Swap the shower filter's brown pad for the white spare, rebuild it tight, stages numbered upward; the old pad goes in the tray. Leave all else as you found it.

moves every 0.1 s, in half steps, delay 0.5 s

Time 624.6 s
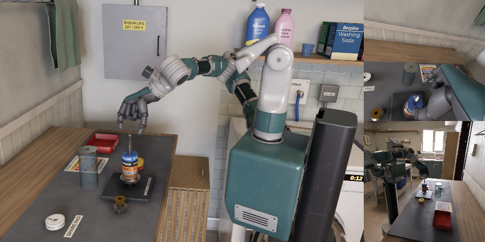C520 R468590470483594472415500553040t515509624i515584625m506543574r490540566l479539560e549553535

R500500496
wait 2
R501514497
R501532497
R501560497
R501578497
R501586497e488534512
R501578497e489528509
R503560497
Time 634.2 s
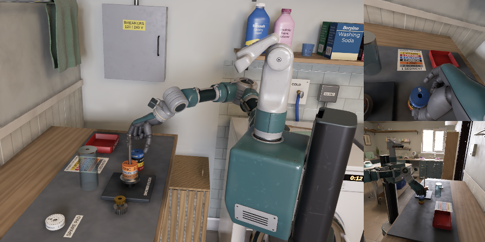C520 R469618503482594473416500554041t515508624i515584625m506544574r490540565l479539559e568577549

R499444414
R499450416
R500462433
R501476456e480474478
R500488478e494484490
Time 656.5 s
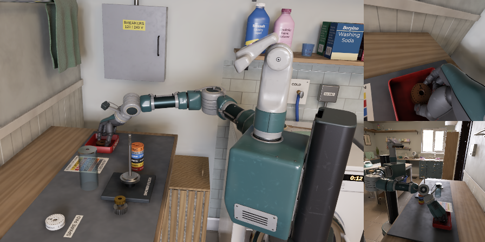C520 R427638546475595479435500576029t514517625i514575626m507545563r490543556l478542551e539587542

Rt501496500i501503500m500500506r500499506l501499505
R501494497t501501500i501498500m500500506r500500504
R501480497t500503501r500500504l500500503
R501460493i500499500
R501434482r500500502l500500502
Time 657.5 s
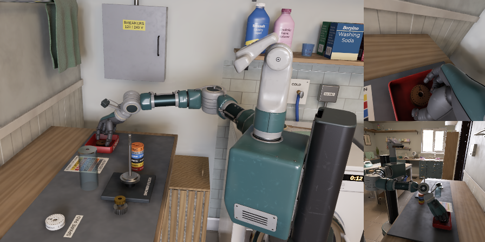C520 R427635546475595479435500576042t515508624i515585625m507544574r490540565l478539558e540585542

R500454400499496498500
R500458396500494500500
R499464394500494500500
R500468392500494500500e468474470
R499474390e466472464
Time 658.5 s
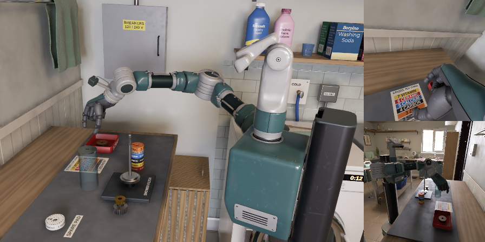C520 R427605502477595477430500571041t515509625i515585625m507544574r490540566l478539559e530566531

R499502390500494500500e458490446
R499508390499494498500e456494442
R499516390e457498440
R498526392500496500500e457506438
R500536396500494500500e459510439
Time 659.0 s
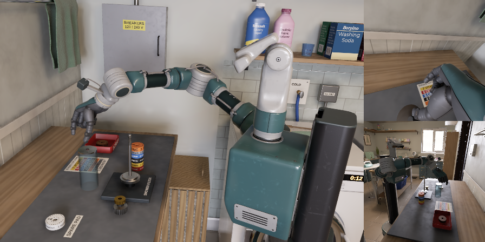C520 R426602476478595477427500568041t515509625i515585625m507544574r490540566l478539559e522562522

R500546402
R502560410498496501500
R501574426500496500500e462556460
R502584447500496500500e462588477
R501580467e471602493
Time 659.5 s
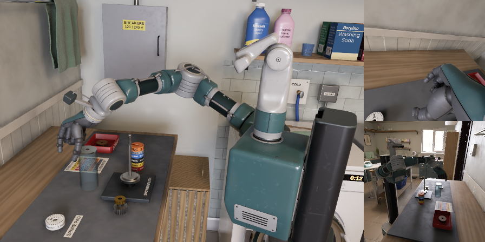C520 R426605448479595476424500565041t515509625i515585625m507544574r490540566l478539559e511561506

R502560484e482582499
R502536495
R502514499
R502504499
hold
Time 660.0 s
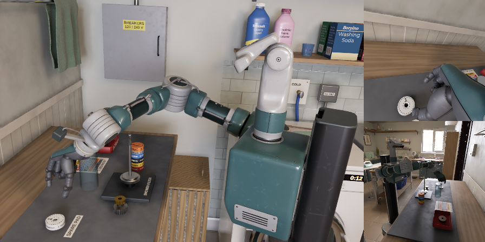C520 R426622427480595475422500562041t515509625i515585625m507544574r490540566l478539559e501572494

hold
hold
hold
R503500501
hold
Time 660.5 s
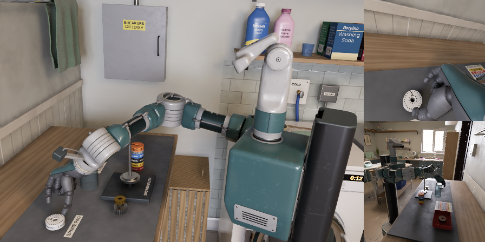C520 R425631425480595475422500562041t515509625i515585625m507544574r490540566l478539559e498583494

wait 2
R501506491
R502514484
R502528478e492532486
R502534480e494546490
R501534487e494544492
R500526496e496526502
R502514499
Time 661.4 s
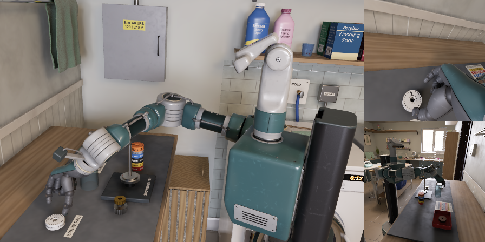C520 R426631425480595475422500562041t515509625i515585625m507544574r490540566l478539559e498583494

hold
hold
hold
Rt500502500i500497500
Rt500504500i500495500
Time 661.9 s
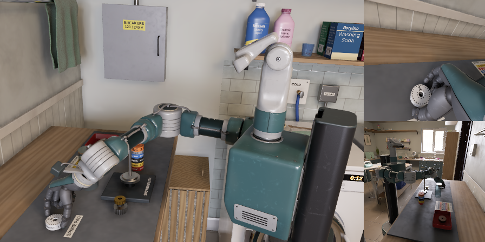C520 R425639422480595475422500562041t515509625i515585625m507544574r490540566l478539559e497591491

Ri500495500
Rt500504500i500495500
Rt500503500i500495500
Rt500503500i500495500
Rt500504500i500495500
Rt500504500i500495500
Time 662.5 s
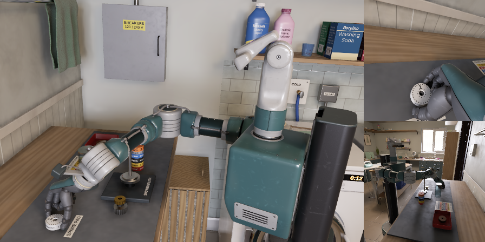C520 R426640422480595475422500562037t515511625i515581625m507544574r490540566l478539559e497591491

Rt501500500i500499500
Rt501505499i501494499r500500499l501500499
Rt501511498i502489498m500500497r500500497l501500497
Rt501515498i502486498
R502498499t500514498m500500497r500500497
R502486499t501515498i501485497m500500497r500500497l500500498
R503466501m500500497l500500498
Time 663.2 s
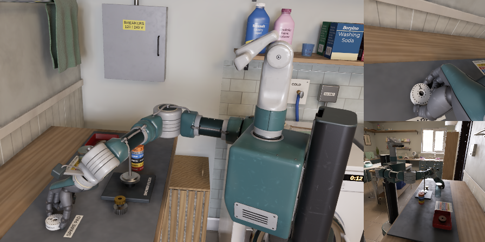C520 R426640422480595475422500562030t515515625i515575625m507544574r490540566l478539559e497591491

R511440511501498502500m500500497r500500497l501501498
R523418523m500500497r500500497l501501498
R535410537500496500500e523450549
R543412547500496500500m500500497r500501497l500500498
R549416555500496500500
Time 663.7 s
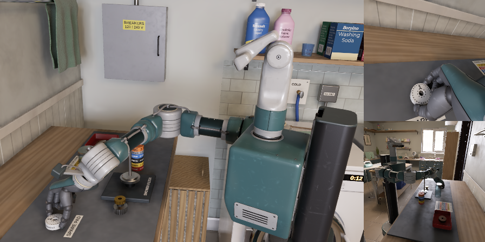C520 R426638422480595475422500562027t515517624i515573625m507544570r490540562l479540556e497590491

R554422558500496500500m500500497l499501498
R558426560500494500500
R559432562m500501498r499501499e550470568
R560434566499496498500e556470566
R563438567501496497500e560476566
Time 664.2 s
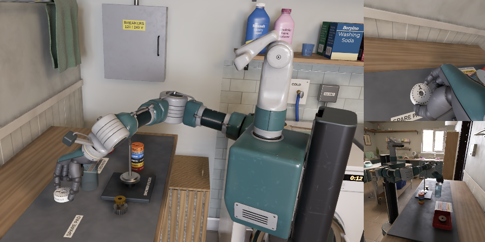C520 R432619429480595474420500560027t515516624i515573625m507544566r491540558l479540553e501581500

R563442569502494499500r500502499e564484564
R563444569e567486563
R566452570500496500500
R565460568
R554480556
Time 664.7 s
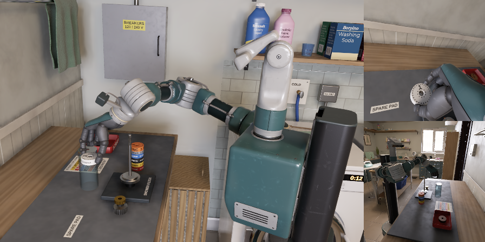C520 R446601445481594473418500557028t515516624i515573625m507545562r490542556l478541551e513572517

R538498538502498499500
R518516518
R506522504
R501516497
R500506496499500498500
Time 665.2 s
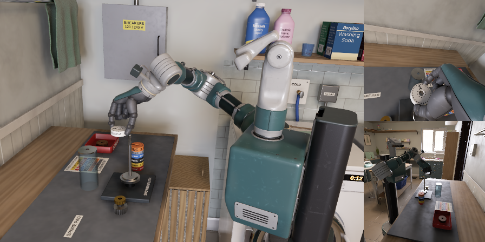C520 R463587464482594472416500554028t515516624i515573625m507545562r490543555l478542551e531570533

hold
hold
hold
hold
hold
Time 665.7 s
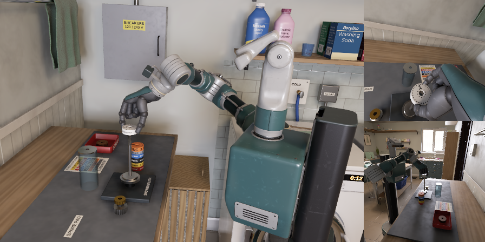C520 R468590470482595473415500553028t515516624i515573625m507545562r490543555l478542551e537573538

R500500496
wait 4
R501502497
R501504497
R501508497
R501508497
R501508497
R501508497
R501508497
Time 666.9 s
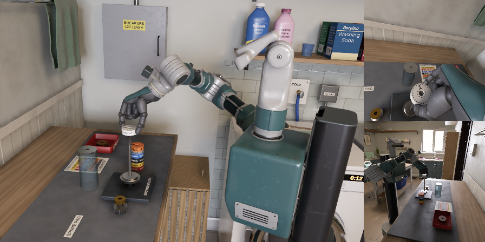C520 R468590469483595472415500553028t515516624i515573625m507545562r490543555l478542551e536573538

R501506497
hold
hold
hold
R501514497
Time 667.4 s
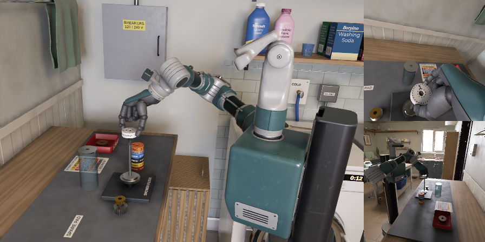C520 R468593470483595472415500553028t515516624i515573625m507545562r490543555l478542551e537574538

R500532496
R500552496e506524508
R501564497e509530511
R503570497
R503570497
R501570497
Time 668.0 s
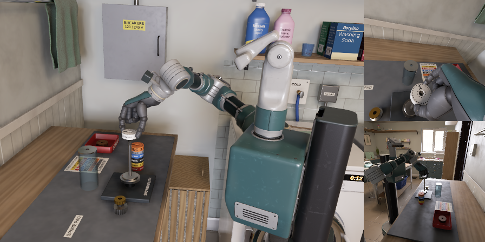C520 R468595470483595472415500553028t515516624i515573625m507545562r490543555l478542551e537577539

R501570497
R502564495
R503554497
R501538497e506520504
R501524497e506508504
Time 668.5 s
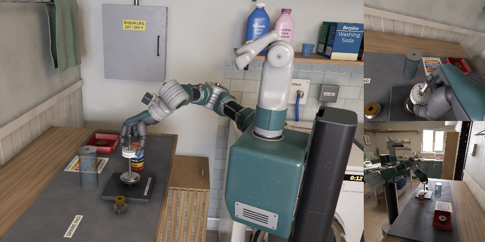C520 R468611470483595472415500553028t515516624i515573625m507545562r490543555l478542551e538583541

R501512497
hold
hold
Rt501508499i501493499
Rt499500500i500499500
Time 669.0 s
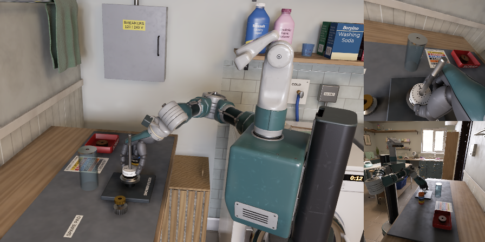C520 R468626470483595472415500553028t515516624i515573625m507545562r490543555l478542551e538592542

Rt500499500i500501500
Rt500498500i500501500
Rt500498500i500502500
Rt500497500i500503500
Rt500493500i500510500m500499504r500498504l500499503
Rt500495500i500508500m500498507
Ri500506500m500499508r500498507l501498506
Rm500499507r500500504
R501492497m500500505r500500504l500500503
R501482497r500500502l500500502
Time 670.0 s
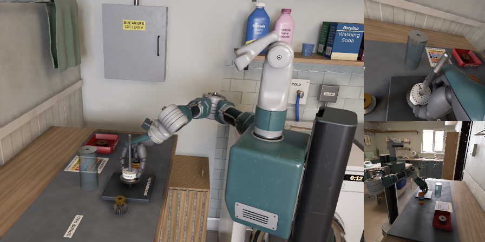C520 R468628470483595472415500553033t515513624i515576626m507545562r490543555l478542551e538592542

R502466504r500500502
R500454515m500500501r500500502
R501448539l501500501
R501454565r500499501
R503464585r500499501
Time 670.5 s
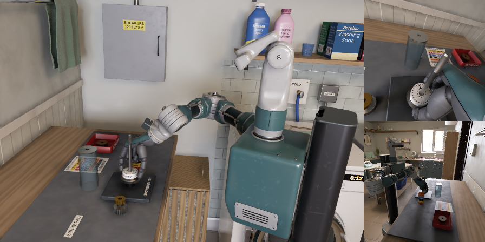C520 R468627470483595472415500553041t515508624i515585626m507543572r490541563l478539557e538592542

R503472594501500502500e581500529
R503480594e579500523
R502484588e570502518
R501490571
R502494547
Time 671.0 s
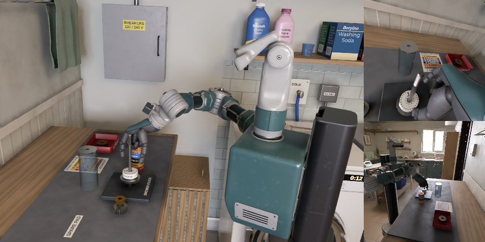C520 R468616480483595472415500553041t515508624i515585626m507543574r490541565l479539559e549588546

R501498523
R501498508
hold
hold
R500512496
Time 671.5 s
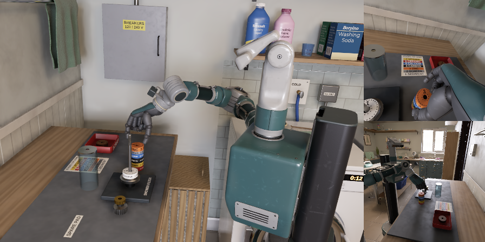C520 R469611501482594472415500553041t515508624i515585626m507543574r490540566l479539559e563588550

R502526495
R502544495
R502552495
R500548496
R501532497
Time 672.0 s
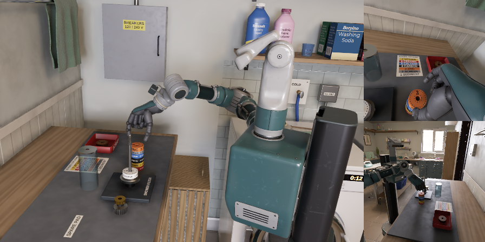C520 R469612504482594472415500553041t515508624i515585626m507543574r490540566l479539559e565589550

R501516497
hold
hold
hold
Rt500505500i500496500
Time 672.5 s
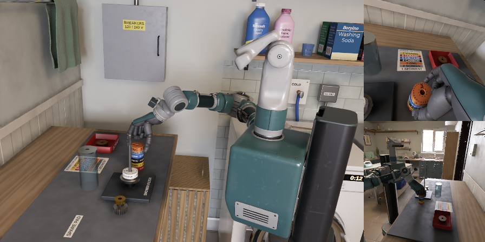C520 R469622504483594472415500553041t515508624i515585626m507543574r490540566l479539559e566593551

hold
Ri500496500
Rt500504500i500495500
Ri500495500
Rt500503500i500495500
Rt500504500i500495500
Rt500504500i500494500
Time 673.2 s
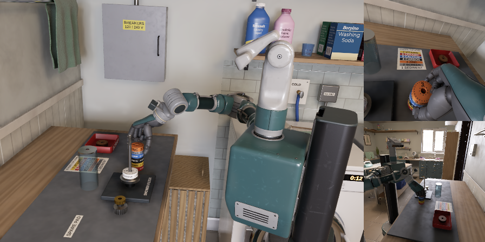C520 R469624504482594472415500553036t515511624i515582626m507543574r490540566l479539559e567594551

Rt500503500i500496500
Rt501508499i501491498m500500498r500500498l500500499
Rt501514498i501487497m500500497r500500497l500500497
Rt501515498i501486497m500500497
R501490497t501516497i502485497m500500497r500500497
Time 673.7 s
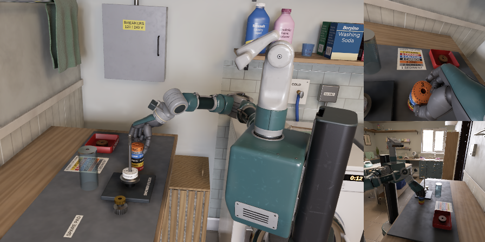C520 R469624504482594472415500553030t515515624i515576626m507543574r490540566l479539559e567594551

R501476497m500500497r500500497l501501498
R500452489m500500497l501501498
R499426472m500500497r500500497l501501498
R500410452m500500497l500500498
R499408435m500500497r500501497l500500498
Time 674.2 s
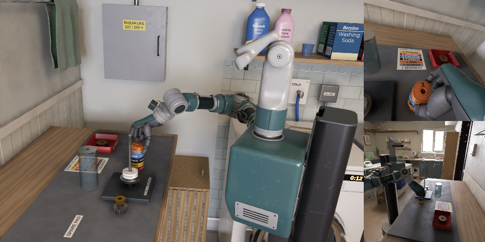C520 R469624504483594472415500553027t515516624i515574625m507543571r490540563l479539557e567594551

R499412425e440446480
R498418418m500501498l500501498
R499426414m500501498r499501498
R499436409
R499454416
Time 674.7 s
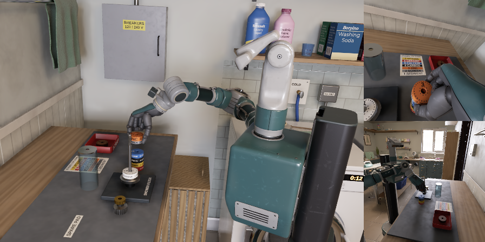C520 R469610499482594472415500553027t515517624i515574625m507543567r490540560l479540554e561589550

R498482434m500501499r500502499
R500506459
R501522482
R502522495
hold
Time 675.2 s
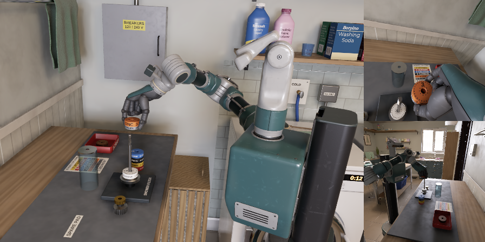C520 R468590479482595473415500553027t515517624i516574625m507544563r490542557l478541551e543575542

hold
hold
R500500496
R501504497
R501508497
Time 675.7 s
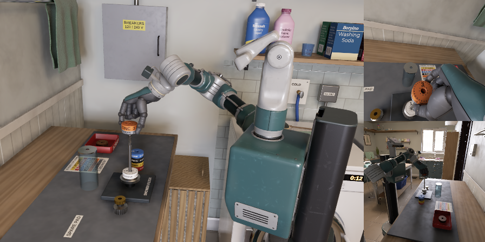C520 R468591469482595473415500553028t515517624i516574625m507545563r490543556l478541551e537572538

R501508497
R501508497
R501508497
R501508497
R500508496
R501508497
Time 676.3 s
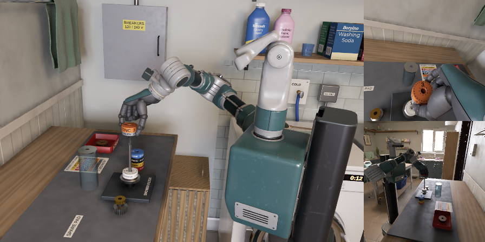C520 R468592469482595473415500553028t515517624i516574625m507545563r490543556l478541551e537573538

Re505498502
R501500497
hold
hold
R501510497
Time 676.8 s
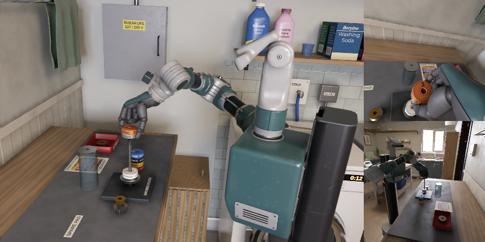C520 R468594469482595473415500553028t515517624i516574625m507545563r490543556l478541551e537575539

R501526497
R501544497
R501556497
R503564497
R501564497
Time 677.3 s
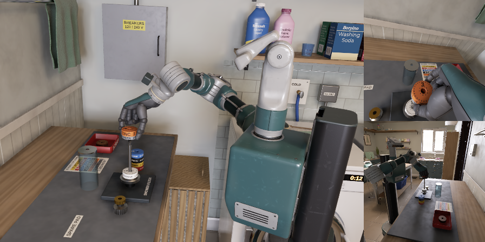C520 R468595469482595473415500553028t515517624i516574625m507545563r490543556l478541551e537574539

R501564497e505532507
R501562497e504532505
R503556497e503530503
R503546497e503526501
R501532497e506516504
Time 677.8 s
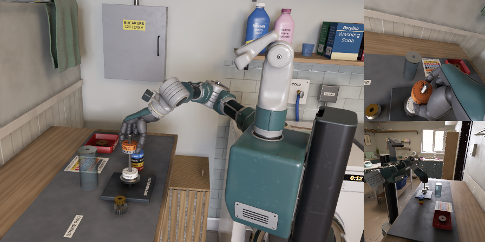C520 R468608469482595473415500553028t515517624i516574625m507545563r490543556l478541551e537581540

R501520497
R501508497
hold
hold
R501500497
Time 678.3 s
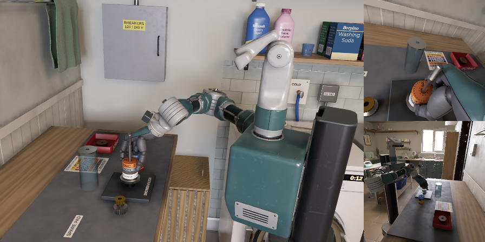C520 R468623469482595473415500553028t515517624i516574625m507545563r490543556l478541551e538589542

R501504497
R501506497
R501500497
R501498497
hold
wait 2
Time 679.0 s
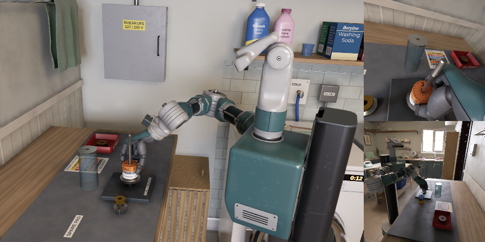C520 R468625469482594473415500553028t515517624i516574625m507545563r490543556l478541551e538590542

hold
Rt499513498i501487498
Rt499505499i500495499
R501500497t500499500i500501500
hold
Rt500498500i500501500
Rt500498500i500502500
Rt500496500i500505500m500500501
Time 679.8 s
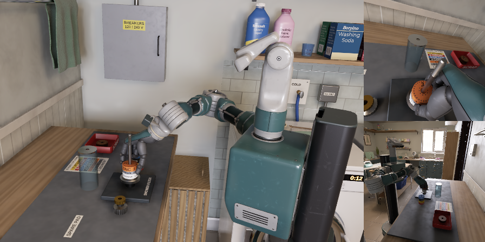C520 R468624469482595473415500553028t516517624i516574625m507545563r490543556l478541551e538590542

Rt500494500i500509500m500499505r500499502l500499504
Ri500507500m500499506r500498506l500499503
Rt500497500m500500506r500498504l500498506
Rm500500506r500498506
Rm500499505r500499505l501499504
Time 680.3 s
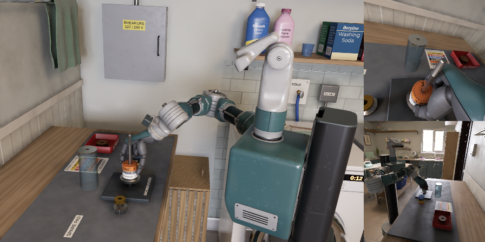C520 R468625469482595473415500553032t515514624i515576625m507545563r490543556l478541551e538590542

R501498497m500499504
R501488497l501500502
R501472497r500500501
R500456500r500500501
R500444506
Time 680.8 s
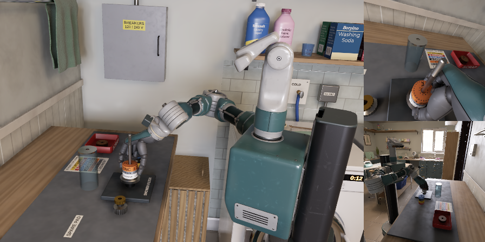C520 R468625469482595473415500553041t515509624i515584625m507544571r490540562l478539557e538590542

R502454532
R502470562
R503492590
R504506602e587518531
R503516601e584518525
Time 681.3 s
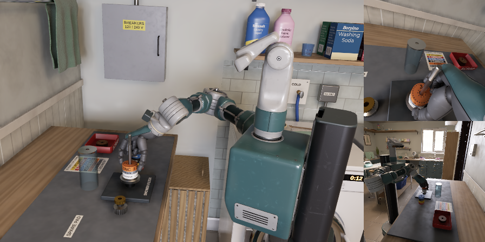C520 R468619470482594473415500553041t515508624i515584625m507543574r490540566l479539560e538587541

R503520594e578520520
R502520573e559514512
R501514549e540510507
R500506522
hold
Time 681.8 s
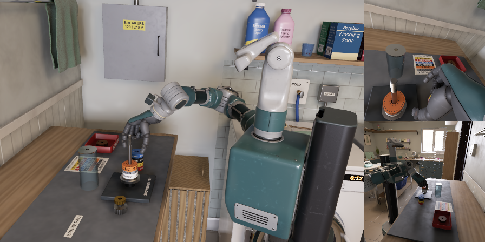C520 R469614487483594472415500553041t515508624i515584625m507543574r490540566l479539560e553588548

R501500497
hold
hold
R500508496
R502520495
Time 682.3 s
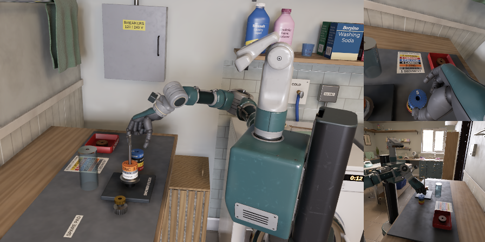C520 R469618504483594472415500553041t515508624i515584625m507543574r490540566l479539560e566591551

R502538495
R502552495
R500550496
R500536496
R501518497
hold
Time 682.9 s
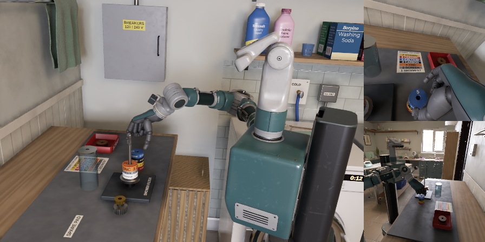C520 R469620504483594472415500553041t515508624i515584625m507543574r490540566l479539560e566592551

hold
R500498496
Rt500502500i500498500
Rt500505500i500495500
Rt500505500
